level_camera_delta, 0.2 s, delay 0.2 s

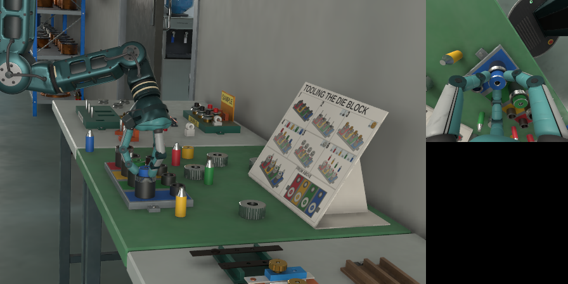R -122 414 1465, 0 100 0, -61 0 80, 28, tips 0 -22 152, 20 11 152, -20 11 152. Base. Camera 1296, 1 23 97, 100 -6 0

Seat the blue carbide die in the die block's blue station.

R500500500500500500508t500496499i504502499m496503499
